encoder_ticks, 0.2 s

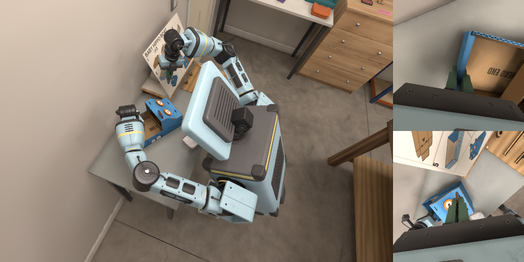R joints 151 38 -88 83 -69 105 -83, 544 -214 1113, 8 9 -99, -73 -68 -12, 3. L joints 133 12 -99 66 -78 88 23, 612 66 906, 0 0 -100, -50 -86 0, 9. Torso joints 329. Base. Camera 227 457 1881, 8 -49 -87, -93 -36 12
3760,2475,1051,2992,1261,3238,1102,3,3559,2186,921,2801,1163,3052,2308,9,329,0,0,2048

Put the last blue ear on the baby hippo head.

3747,2375,1059,2914,1261,3208,1032,0,3559,2187,922,2801,1163,3051,2307,0,330,0,0,2048
